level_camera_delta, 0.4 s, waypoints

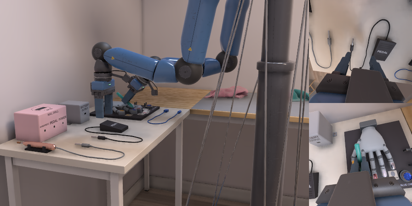R -135 313 1548, -60 77 21, 34 0 94, 10. L -188 294 1222, 0 100 0, 33 0 94, 60. Base. Camera 387, 0 21 98, 100 0 0

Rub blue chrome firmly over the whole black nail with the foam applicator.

R476500508500500500490 L499500500
